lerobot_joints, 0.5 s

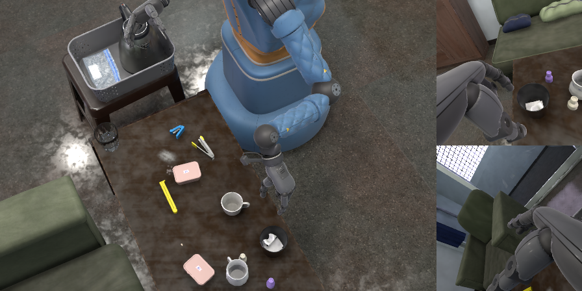R joints 32 4 -44 136 -5 -62 114, 515 74 399, 29 96 -3, 93 -29 -21, 96, tips 17 -13 122, 29 106 124, 6 107 125, -18 107 121. L joints -5 40 41 111 10 -93 94, 379 695 182, 29 11 -95, 34 -94 -1, 40, tips 17 -7 124, 27 -85 125, 6 -44 75, -13 -40 67. Torso joints 112. Camera 806 1321 1833, -19 -46 -87, -90 44 -4
{"right_j1.pos": 32.2, "right_j2.pos": 4.2, "right_j3.pos": -44.2, "right_j4.pos": 136.0, "right_j5.pos": -5.0, "right_j6.pos": -62.5, "right_j7.pos": 113.6, "right_grip.pos": 100, "right_thumb_x.pos": 16.8, "right_thumb_y.pos": -12.7, "right_thumb_z.pos": 121.9, "right_index_x.pos": 29.1, "right_index_y.pos": 105.9, "right_index_z.pos": 123.5, "right_middle_x.pos": 5.6, "right_middle_y.pos": 107.0, "right_middle_z.pos": 124.6, "right_ring_x.pos": -18.0, "right_ring_y.pos": 106.8, "right_ring_z.pos": 121.1, "left_j1.pos": -4.8, "left_j2.pos": 39.9, "left_j3.pos": 41.1, "left_j4.pos": 110.5, "left_j5.pos": 9.6, "left_j6.pos": -92.7, "left_j7.pos": 93.6, "left_grip.pos": 42, "left_thumb_x.pos": 16.8, "left_thumb_y.pos": -7.4, "left_thumb_z.pos": 123.7, "left_index_x.pos": 27.0, "left_index_y.pos": -84.7, "left_index_z.pos": 125.3, "left_middle_x.pos": 5.6, "left_middle_y.pos": -44.0, "left_middle_z.pos": 74.9, "left_ring_x.pos": -13.1, "left_ring_y.pos": -40.1, "left_ring_z.pos": 66.8, "t1.pos": 112.2}

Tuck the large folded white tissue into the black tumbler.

{"right_j1.pos": 32.2, "right_j2.pos": 4.2, "right_j3.pos": -44.2, "right_j4.pos": 136.0, "right_j5.pos": -5.0, "right_j6.pos": -62.5, "right_j7.pos": 113.6, "right_grip.pos": 100, "right_thumb_x.pos": 16.8, "right_thumb_y.pos": -12.7, "right_thumb_z.pos": 121.9, "right_index_x.pos": 29.1, "right_index_y.pos": 105.9, "right_index_z.pos": 123.5, "right_middle_x.pos": 5.6, "right_middle_y.pos": 107.0, "right_middle_z.pos": 124.6, "right_ring_x.pos": -18.0, "right_ring_y.pos": 106.8, "right_ring_z.pos": 121.1, "left_j1.pos": -5.4, "left_j2.pos": 39.2, "left_j3.pos": 41.5, "left_j4.pos": 112.7, "left_j5.pos": 9.7, "left_j6.pos": -94.3, "left_j7.pos": 93.6, "left_grip.pos": 43, "left_thumb_x.pos": 16.6, "left_thumb_y.pos": -6.8, "left_thumb_z.pos": 123.6, "left_index_x.pos": 27.0, "left_index_y.pos": -84.9, "left_index_z.pos": 125.3, "left_middle_x.pos": 5.6, "left_middle_y.pos": -44.0, "left_middle_z.pos": 74.7, "left_ring_x.pos": -13.3, "left_ring_y.pos": -40.1, "left_ring_z.pos": 66.9, "t1.pos": 112.1}
